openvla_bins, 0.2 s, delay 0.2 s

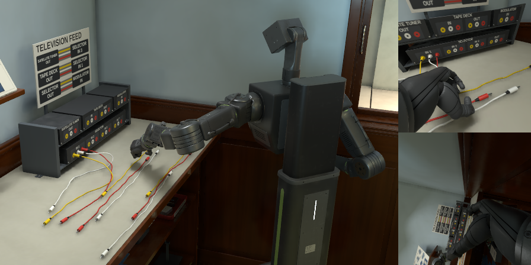R 346 23 2285, -76 -36 -54, -52 -15 84, 81, tips 13 -11 103, 18 89 104, 4 90 105, -10 90 102, -23 87 86. L -225 88 2126, 13 60 79, 96 14 -26, 11, tips 15 -23 91, 14 -56 91, 6 -37 62, -8 -34 55, -18 -33 50. Base. Camera 892, 3 -93 -36

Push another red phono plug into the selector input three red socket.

128 128 128 128 128 128 255 128 128 128 128 128 128 128 128 128 128 128 128 128 128 128 131 131 143 128 127 128 34 128 128 128 128 128 128 128 128 128 128 128 128 128 128 128 128 128 128
